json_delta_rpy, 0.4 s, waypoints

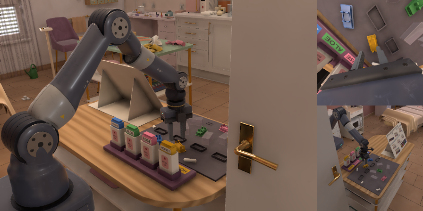R 589 -49 70, 0 0 -100, 90 -43 0, 38. Base. Camera -258 -742 647, 68 63 -38, 66 -75 -5

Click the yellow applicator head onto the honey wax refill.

{"arm": {"position": {"x": 14.1, "y": -0.9, "z": -14.0}, "rotation": {"roll": 0.0, "pitch": -0.4, "yaw": -0.4}}, "base": {"forward": 0.0, "left": 0.1, "turn_left": 0.0}}
